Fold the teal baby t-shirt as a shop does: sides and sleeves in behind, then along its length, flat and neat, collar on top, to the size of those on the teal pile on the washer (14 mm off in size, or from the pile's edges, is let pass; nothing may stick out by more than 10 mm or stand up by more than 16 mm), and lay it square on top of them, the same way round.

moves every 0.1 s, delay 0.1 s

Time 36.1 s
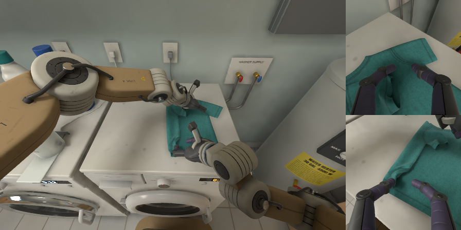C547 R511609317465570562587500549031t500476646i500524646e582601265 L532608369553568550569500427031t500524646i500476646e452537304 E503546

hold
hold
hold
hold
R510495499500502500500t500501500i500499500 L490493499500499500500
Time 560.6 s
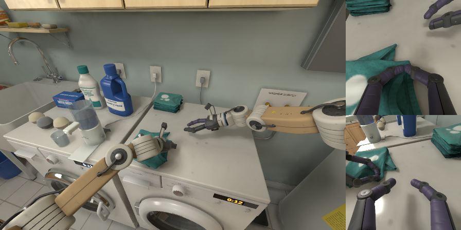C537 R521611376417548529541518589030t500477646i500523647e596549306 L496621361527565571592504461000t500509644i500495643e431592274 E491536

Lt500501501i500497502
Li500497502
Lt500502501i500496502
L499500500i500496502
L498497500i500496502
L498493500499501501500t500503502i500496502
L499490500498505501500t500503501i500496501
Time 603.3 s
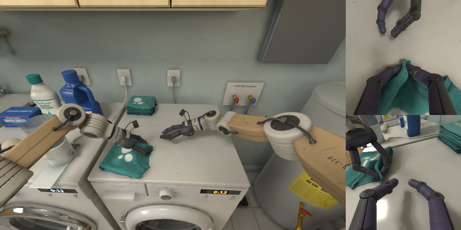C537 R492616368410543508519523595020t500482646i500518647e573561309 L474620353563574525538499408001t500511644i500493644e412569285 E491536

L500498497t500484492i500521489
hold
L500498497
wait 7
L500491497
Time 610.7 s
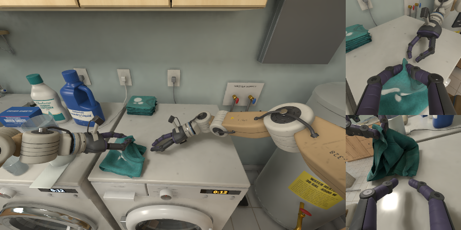C537 R482616349412547488503530595020t500482646i500518647e572555310 L459596342561552559570500428001t500510644i500493644e387583262 E491536

R492497488
R492498488
R493498489
R495498492
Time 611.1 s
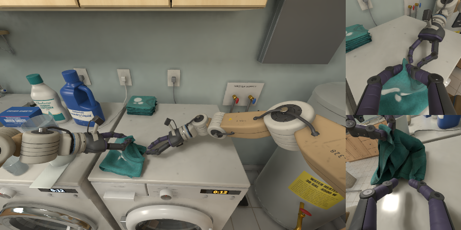C537 R478615345412546487502530595020t500482646i500518647e571554310 L459596342561552559570500428001t500510644i500493644e387583262 E491536

hold
hold
hold
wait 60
R500499497498501499500
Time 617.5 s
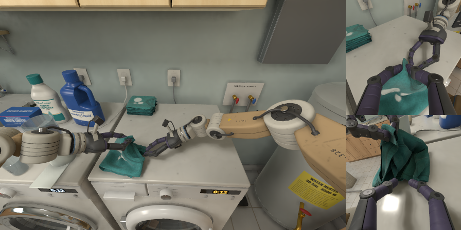C537 R477615344412546487502530595020t500482646i500518647e571554310 L459596342561552559570500428001t500510644i500493644e387583262 E491536

R498499496495502499500
R495499496494503499500
R494499496494504499500
R492499496494504499500
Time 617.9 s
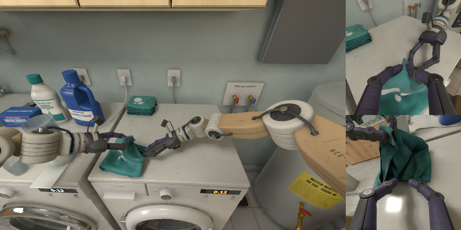C537 R475616343412546487505536593020t500482646i500518647e571554310 L459596342561552559570500428001t500510644i500493644e387583262 E491536

R491499496494504499500
R490499496494504499500
R489499496495503499500
R487499496496502499500
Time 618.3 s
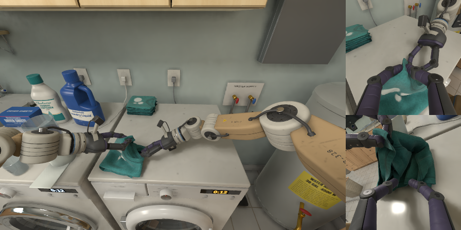C537 R470616342412546488511545589020t500482646i500518647e568555310 L459596342561552559570500428001t500510644i500493644e387583262 E491536

R485499496
R484499496
R483500496
R488500497
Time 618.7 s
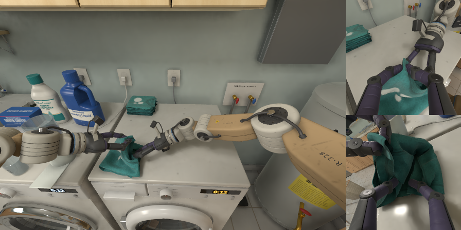C537 R464616341412547487512547588020t500482646i500518647e563556310 L459596342561552559570500428001t500510644i500493644e387583262 E491536

hold
hold
R502498499
hold
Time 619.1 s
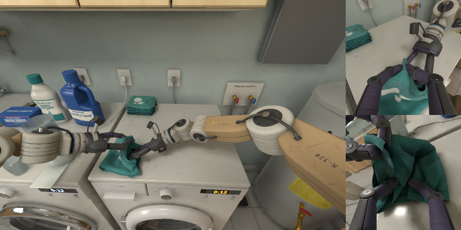C537 R462616340412547488512547588020t500482646i500518647e560557309 L459596342561552559570500428001t500510644i500493644e387583262 E491536

hold
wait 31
R510498500
R518497501
R521497502501500501500
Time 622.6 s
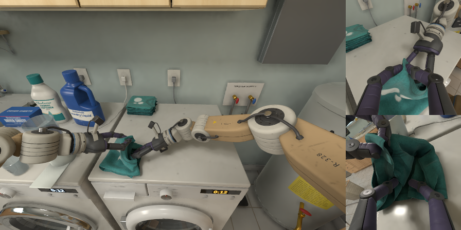C537 R465616341412547488513546588020t500482646i500518647e562556309 L459596342561552559570500428001t500510644i500493644e387583262 E491536

R519497502
R516498503503499501500
R514499502505497501500
R512499502506496501500
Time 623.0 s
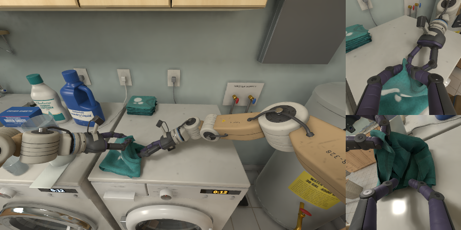C537 R472616342412546488511543590020t500482646i500518647e569555310 L459596342561552559570500428001t500510644i500493644e387583262 E491536

R511498502506496501500
R511498502506496501500
R511499502506496501500
R511499503506496501500
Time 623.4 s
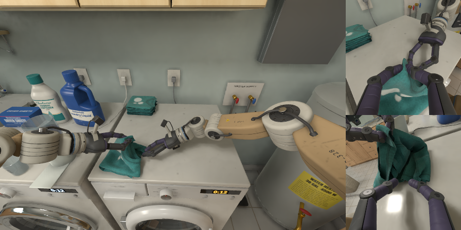C537 R476616343412546488506536593020t500482646i500518647e570554310 L459596342561552559570500428001t500510644i500493644e387583262 E491536

R511499505506496501500
R513499508506498502500
R514499509506499503500
R515499512505500503500
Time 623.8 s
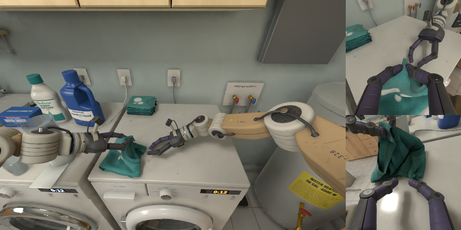C537 R481616347411545488501527596020t500482646i500518647e573555310 L459596342561552559570500428001t500510644i500493644e387583262 E491536

R515499513505500503500
R510499508
hold
hold
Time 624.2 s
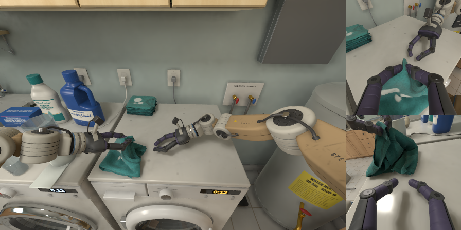C537 R485616351410543490500522597020t500482646i500518647e574557310 L459596342561552559570500428001t500510644i500493644e387583262 E491536

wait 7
R501498499
hold
hold
R503498498 L503499499 B500500502
R507498499501501500500 L507499500500501500500 B500501505
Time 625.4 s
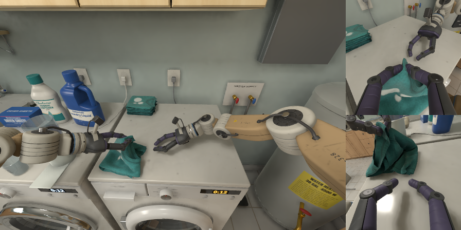C537 R485616351410543490500523597020t500482646i500518647e574557310 L459596342561552559570500428001t500510644i500493644e387583263 E491536

R512498499501502500500 L511498502500502500500 B501502508
R515499499500502500500 L514498502500503500500 B501503512
R519499500500503500500 L517499503500503500500 B501504516
R522498499500504500500 L521499503500503500500 B501505519
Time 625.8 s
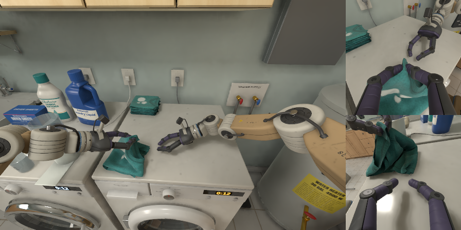C537 R491616351410543494504522597020t500482646i500518647e580555309 L465596343563553557567500426001t500510644i500493644e390583266 E491536

R524498498500504500500 L523498503500504500500 B501505520
R526498498500504500500 L525498503500505500500 B501505522
R527498498500504500500 L524498503501505500500 B501505522
R526498498500504500500 L524499503501504500500 B502506522
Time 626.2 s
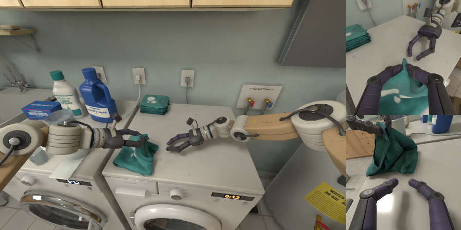C537 R502616351410543499510522597020t500482646i500518647e590552308 L475596345567553553562500421001t500510644i500493644e397583271 E491536

R525499497500504500500 L523498502500504500500 B502505522
R522499497500504500500 L522498502500504500500 B501505520
R520498497500503500500 L520498501500503500500 B501504518
R517498497500503500500 L515498500500502500500 B501504515
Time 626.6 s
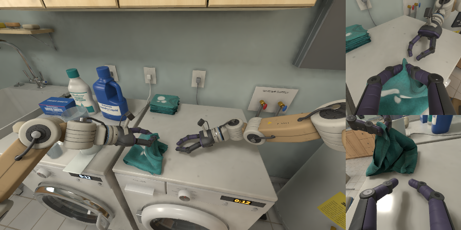C537 R510616351410543504515522596020t500482646i500518647e597551305 L483596345569553549558500418001t500510644i500493644e402582275 E491536

R512499497 L511499500500502500500 B501503511
R507499498500501500500 L508499499 B500502507
R504498498
hold
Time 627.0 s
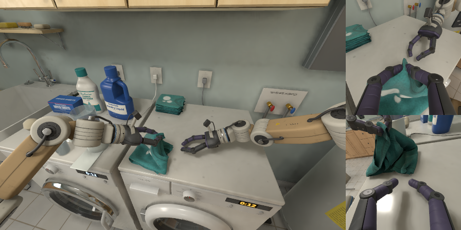C537 R515616350410543507518522596020t500482646i500518647e601550303 L488596346571553547556500417001t500510644i500493644e405582276 E491536

hold
hold
hold
Rt500499500i500501500
R499499502501499501500t500496500i500504500
